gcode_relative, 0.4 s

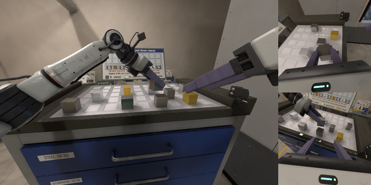R 437 -173 373, 76 31 -57, 37 -93 0, 82. L 604 -79 341, 34 -70 -63, -90 -44 -1, 42. Base. Head 2 19. Camera 164 3 447, 94 3 -33, 3 -100 0

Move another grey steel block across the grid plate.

T2 G91 G1 X-18.2 Y-72.8 Z-13.6 A0.1 B0.7 C-14.2 S32.3
